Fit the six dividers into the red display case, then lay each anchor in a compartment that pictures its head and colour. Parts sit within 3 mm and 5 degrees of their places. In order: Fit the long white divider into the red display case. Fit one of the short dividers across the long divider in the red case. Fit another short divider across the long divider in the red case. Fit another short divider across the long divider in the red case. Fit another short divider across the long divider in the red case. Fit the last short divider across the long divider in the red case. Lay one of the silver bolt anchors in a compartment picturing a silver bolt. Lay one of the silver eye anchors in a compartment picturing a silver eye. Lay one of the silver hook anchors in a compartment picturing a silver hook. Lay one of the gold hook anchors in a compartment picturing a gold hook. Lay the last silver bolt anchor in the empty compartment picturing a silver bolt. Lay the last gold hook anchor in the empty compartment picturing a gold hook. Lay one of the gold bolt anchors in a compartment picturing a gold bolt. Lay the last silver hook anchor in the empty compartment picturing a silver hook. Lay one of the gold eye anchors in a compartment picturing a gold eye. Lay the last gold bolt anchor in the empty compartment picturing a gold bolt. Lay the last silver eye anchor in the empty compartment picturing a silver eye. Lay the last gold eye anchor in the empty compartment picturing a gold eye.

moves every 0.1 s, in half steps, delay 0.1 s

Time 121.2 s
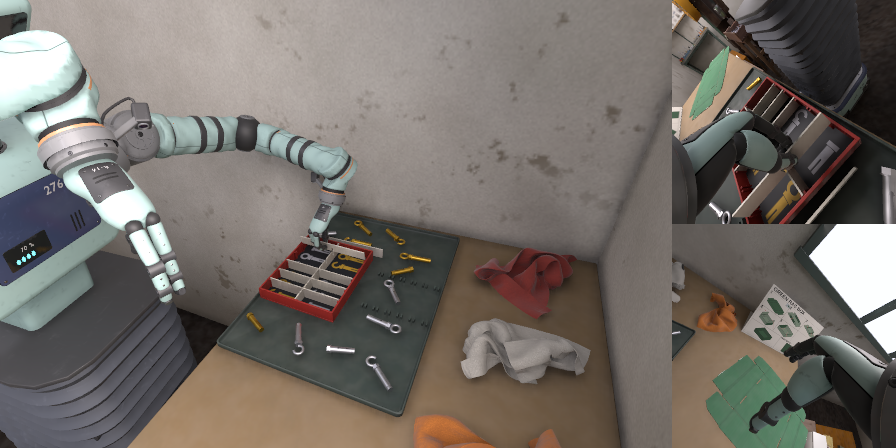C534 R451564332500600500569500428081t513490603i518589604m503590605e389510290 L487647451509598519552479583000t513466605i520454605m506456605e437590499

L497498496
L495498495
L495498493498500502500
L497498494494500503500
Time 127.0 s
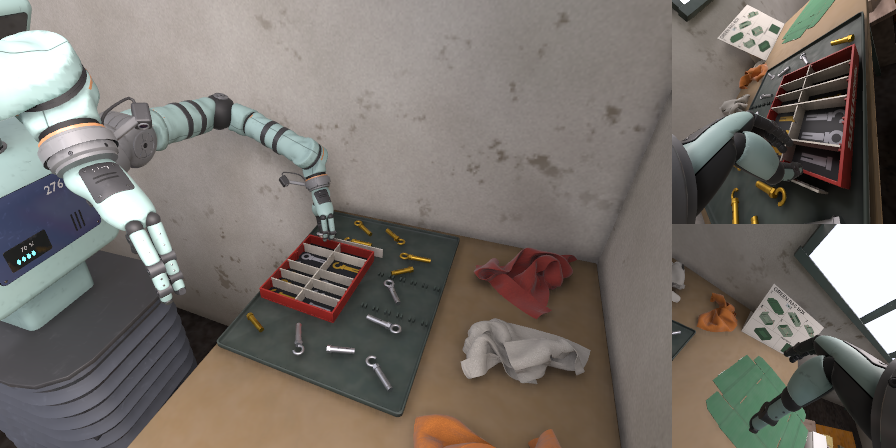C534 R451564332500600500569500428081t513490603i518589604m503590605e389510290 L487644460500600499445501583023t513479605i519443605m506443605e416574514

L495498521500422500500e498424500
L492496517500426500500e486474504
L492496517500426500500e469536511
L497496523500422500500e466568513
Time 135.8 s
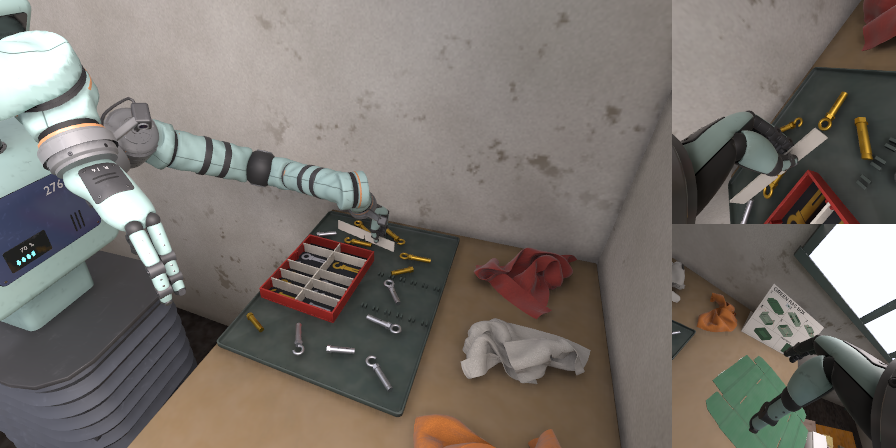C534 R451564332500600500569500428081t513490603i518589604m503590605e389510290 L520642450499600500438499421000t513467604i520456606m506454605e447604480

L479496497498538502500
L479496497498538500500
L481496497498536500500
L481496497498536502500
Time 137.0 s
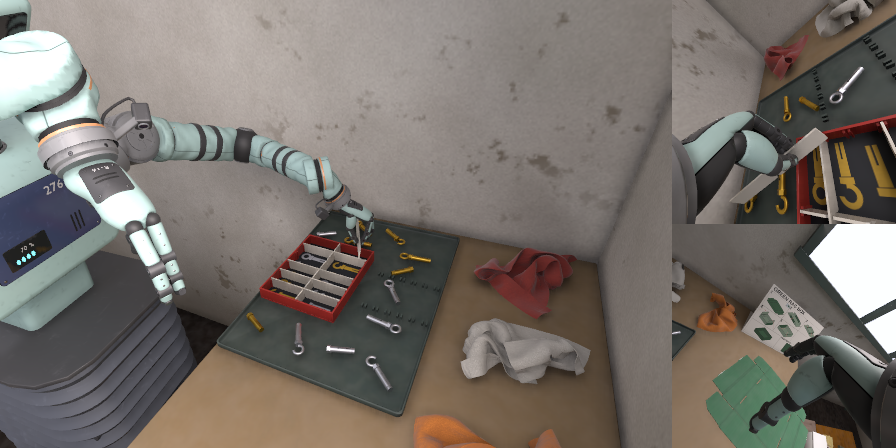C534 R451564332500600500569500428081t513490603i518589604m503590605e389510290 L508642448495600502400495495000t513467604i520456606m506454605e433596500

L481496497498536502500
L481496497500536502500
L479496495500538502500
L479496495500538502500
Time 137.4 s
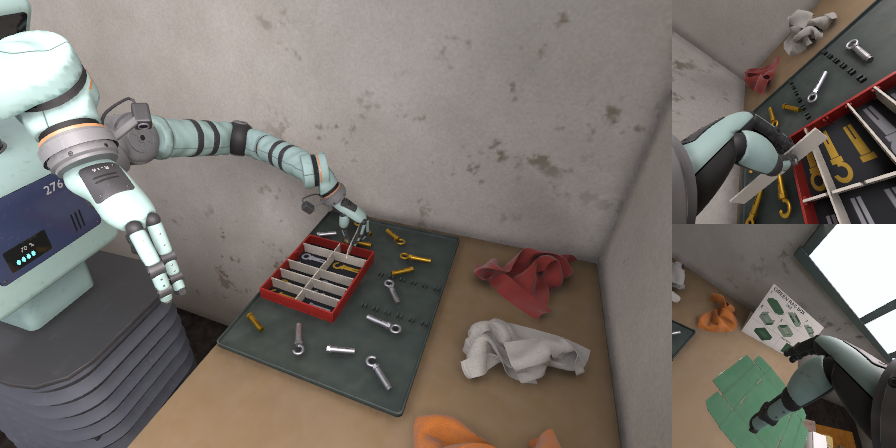C534 R451564332500600500569500428081t513490603i518589604m503590605e389510290 L504642448494600503403494523000t513467604i520456606m506454605e430593503

L481496497500536502500
L481498497500536502500
L481498497500536502500
L479496497502538502500
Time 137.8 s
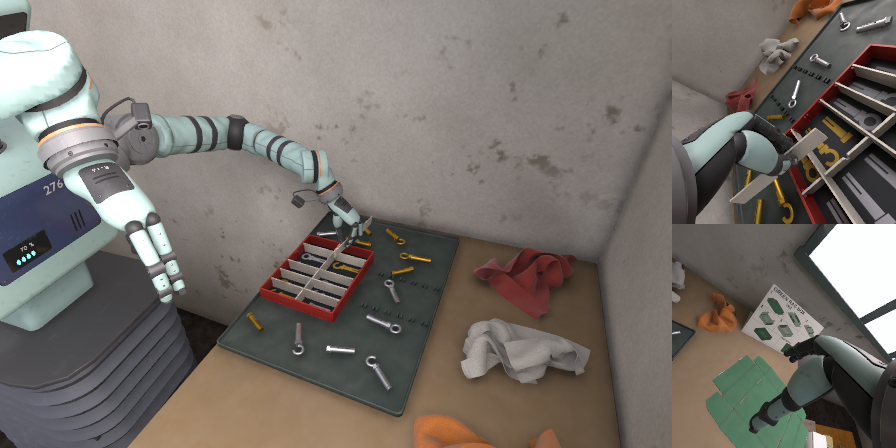C534 R451564332500600500569500428081t513490603i518589604m503590605e389510290 L501642447494600505414492550000t513467604i520456606m506454605e428590505

L479496497502538502500
L479496495500536502500
L479496495500536502500
L481496497502538502500
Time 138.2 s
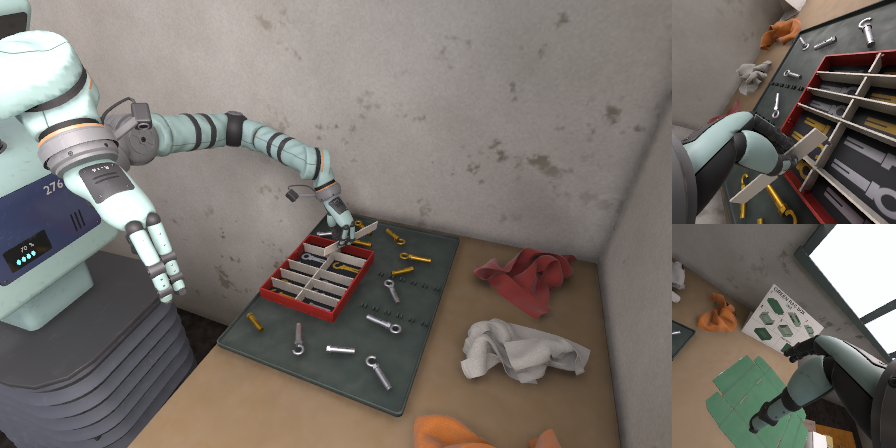C534 R451564332500600500569500428081t513490603i518589604m503590605e389510290 L497642446495600508431491572000t513467604i520456606m506454605e427589506

L481496497502538502500
L479496497502536502500t502495499m499503498
L479496495502536500500
L479496495502538500500
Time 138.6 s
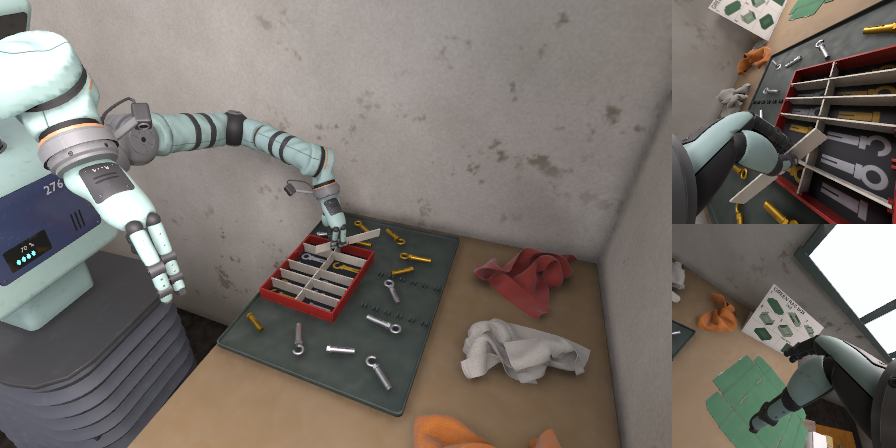C534 R451564332500600500569500428081t513490603i518589604m503590605e389510290 L493642446497599511454489588000t513467604i520456606m505455605e427589506

L479496497502538502500
L479498497502536502500
L479498497502536502500
L479496495502538500500
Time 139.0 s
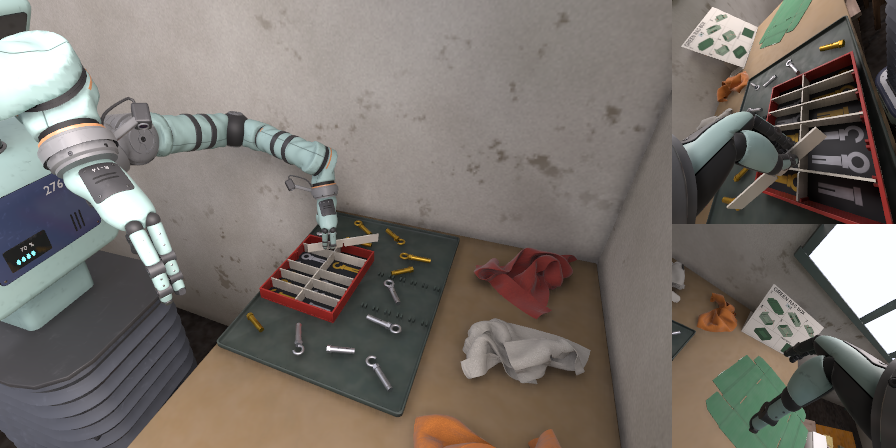C534 R451564332500600500569500428081t513490603i518589604m503590605e389510290 L489642445500599513481488597000t513467604i521456606m505455605e428589505

L481496495502538500500
L479496497502536502500
L479496497502536502500
L479496497502536500500
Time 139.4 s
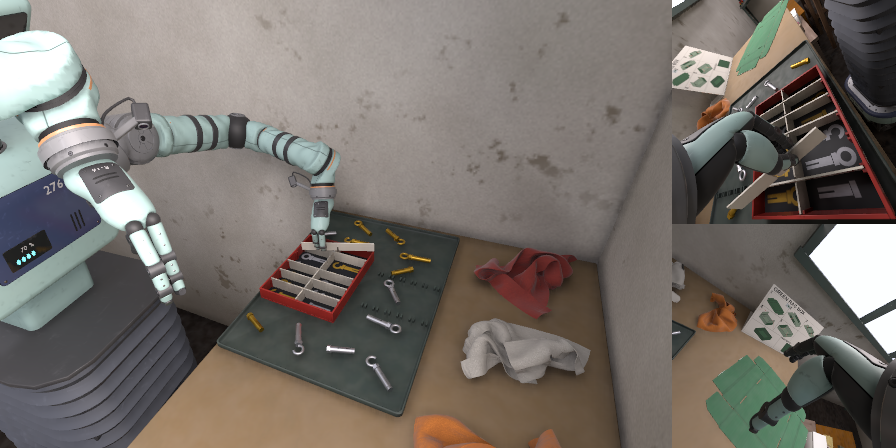C534 R451564332500600500569500428081t513490603i518589604m503590605e389510290 L485642445503599514509486599000t513467604i521456606m505455605e430590504

L479498497502536500500
L481498497502534500500
L483496496502530500500
L487496496502522500500t501495499i499504499m500502500
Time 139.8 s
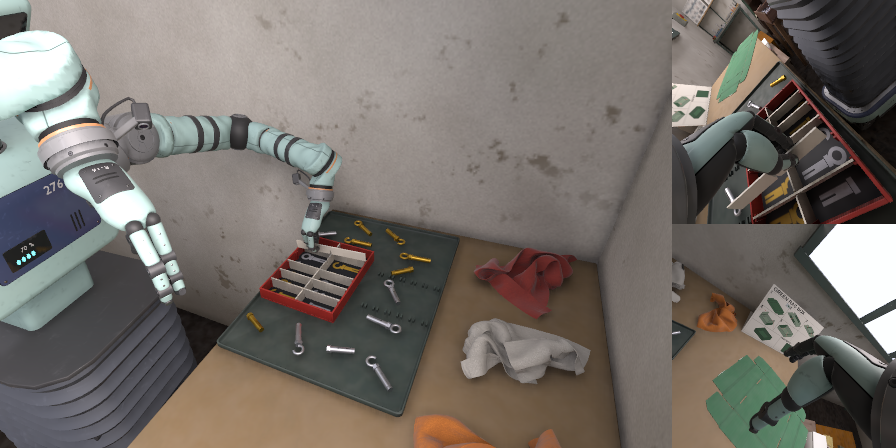C534 R451564332500600500569500428081t513490603i518589604m503590605e389510290 L481642444508599513535485592000t513467604i521456606m505455605e432590503

L490496498500514500500
hold
hold
hold
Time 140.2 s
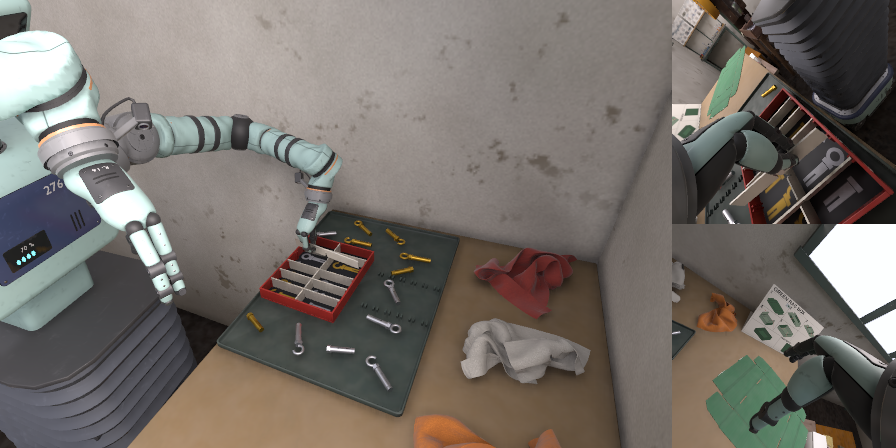C534 R451564332500600500569500428081t513490603i518589604m503590605e389510290 L480642444509599513543485589000t513467605i521457606m505455606e432590503

L498496498502498498500
L498496498501496496500
L498496498499492494500
L496498499499490494500e487508506
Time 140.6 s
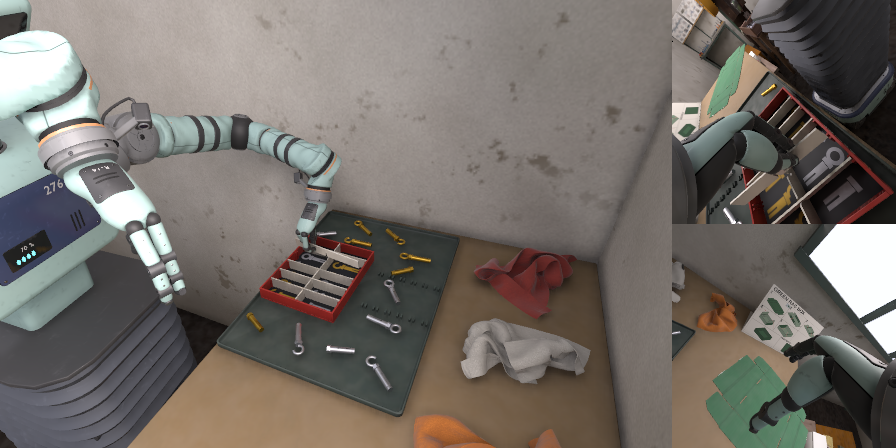C534 R451564332500600500569500428081t513490603i518589604m503590605e389510290 L480642444511599513541483590000t513468605i521457606m505455606e431590503

L496498501501492494500
L496498501501494496500
L498496498500496498500t500494498
hold
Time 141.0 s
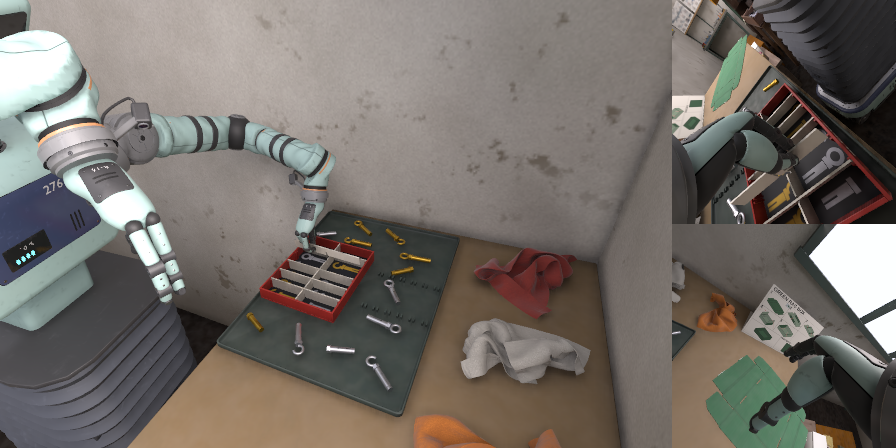C534 R451564332500600500569500428081t513490603i518589604m503590605e389510290 L480642444513598514535482592000t513468605i521457606m505455606e429591504

hold
L498504500500498498500
L496510501
L496510499500498498500
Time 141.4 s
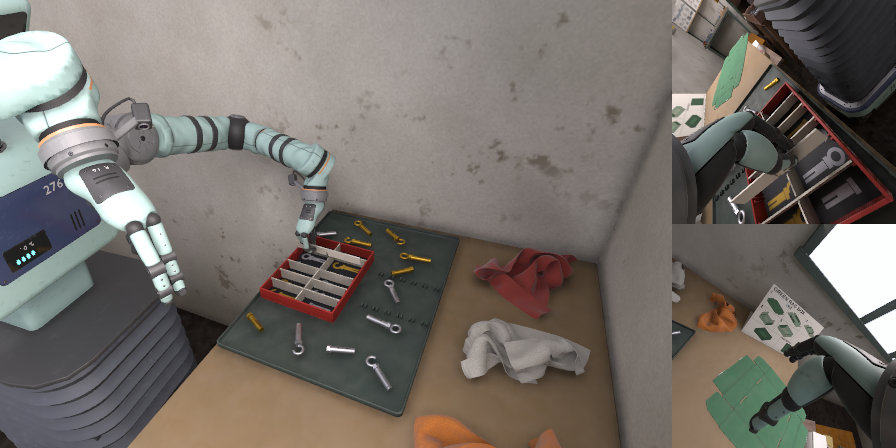C534 R451564332500600500569500428081t513490603i518589604m503590605e389510290 L480644444514598514534482592000t513467605i521457606m505455606e429591504

L498506498
L498504500
L496504501
hold
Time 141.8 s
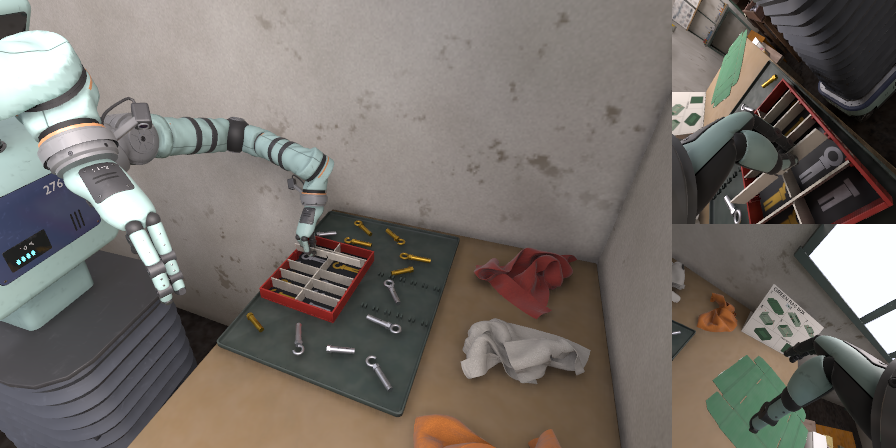C534 R451564332500600500569500428081t513490603i518589604m503590605e389510290 L480646444514598514533482593000t513467605i521457606m505455606e428593504

L496498499
L496498499500500502500
L498498500503500504500
L500498500
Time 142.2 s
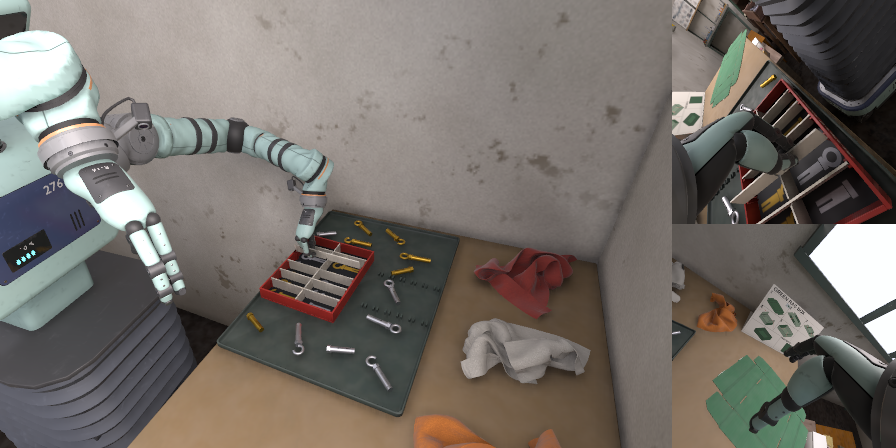C534 R451564332500600500569500428081t513490603i518589604m503590605e389510290 L480646444513598514533482593000t513467605i521457606m505455606e429593504

L500498498
L497498494
L495498493
L495500493498500502500
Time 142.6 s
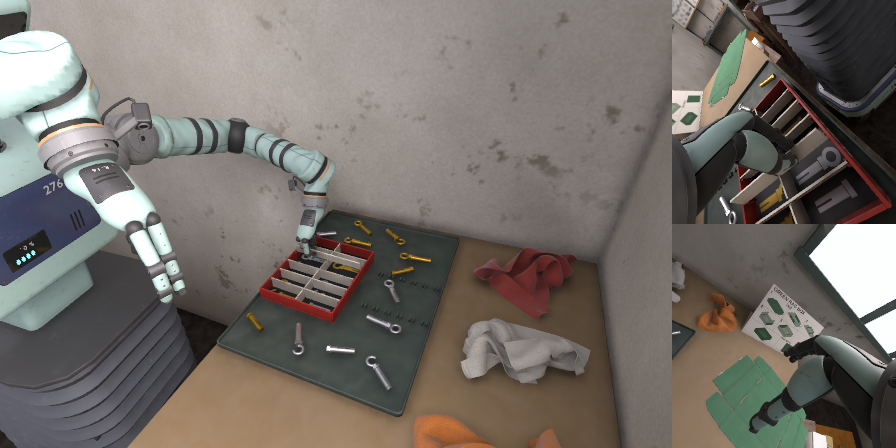C534 R451564332500600500569500428081t513490603i518589604m503590605e389510290 L480647444513598515533481592000t513467605i521457606m505455606e429593504

L495498495494500503500
L498498500487500506500
L501498506479500509500
L503498510477500509500
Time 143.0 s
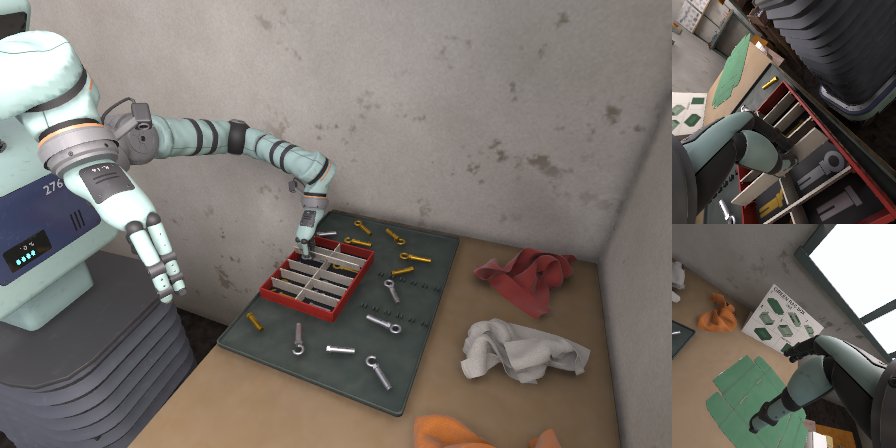C534 R451564332500600500569500428081t513490603i518589604m503590605e389510290 L479647443509599508534490593000t513467605i521457606m505455606e428595504

L501500510481500509500
L501498504489500506500
hold
hold
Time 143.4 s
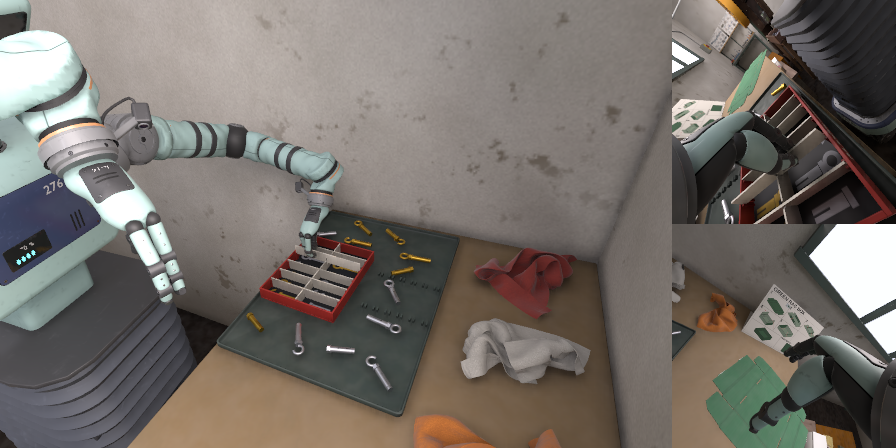C534 R451564332500600500569500428081t513490603i518589604m503590605e389510290 L480647444503600496534503594000t513467605i521457606m505455606e427596503

hold
L496506501496500501500
L496516501490500501500
L498518500
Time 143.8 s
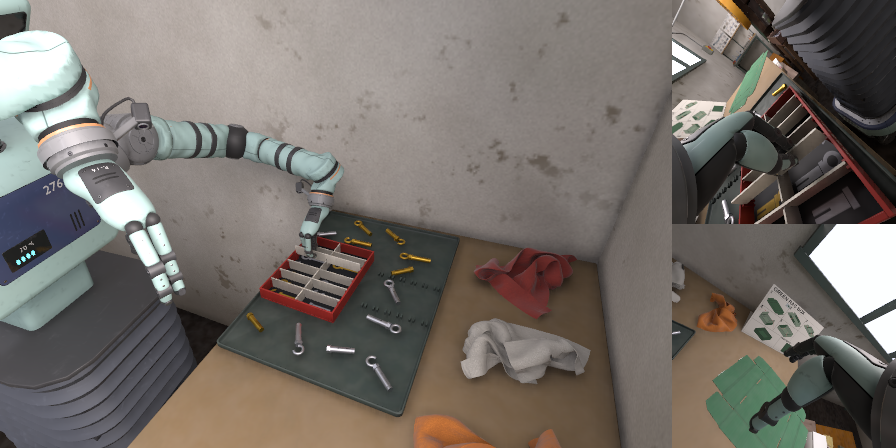C534 R451564332500600500569500428081t513490603i518589604m503590605e389510290 L480649444503600494534505594000t513467605i521457606m505455606e426598503

L498514500
L498508498
L498504498
hold
